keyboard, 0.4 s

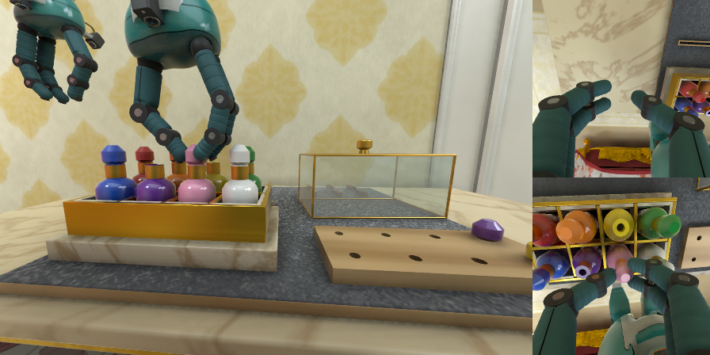R -80 -5 194, 10 99 0, 99 -10 -7, 11, tips 0 -13 144, 12 15 146, -12 14 146. L -339 -102 314, 1 100 1, 100 -1 -9, 22, tips 0 20 145, 12 -19 146, -12 -19 147. Base. Head 5 8. Camera 919, 0 14 99, 100 0 0

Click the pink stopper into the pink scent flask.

R> z9 thumb 0 -14 4 index 0 12 3 middle 0 13 3
